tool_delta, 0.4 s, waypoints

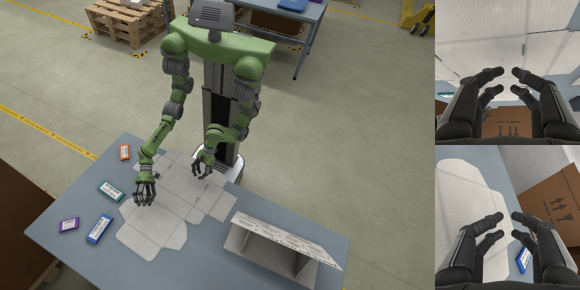R -320 1057 431, 4 35 -93, -53 -79 -32, 12, tips 18 -14 147, 18 14 147, -18 14 147, -18 -14 147. L -65 1061 592, -29 88 -38, 79 0 -62, 12, tips 18 14 146, 18 -14 147, -18 -14 146, -18 13 146. Base. Camera 1959, 2 80 59, 100 -2 0

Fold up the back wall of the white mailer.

R481477499542498427501t500499500i500499501m500499501r500501501 L500500500500500500501t500501500i500499500m500500500r500500500 B500500500
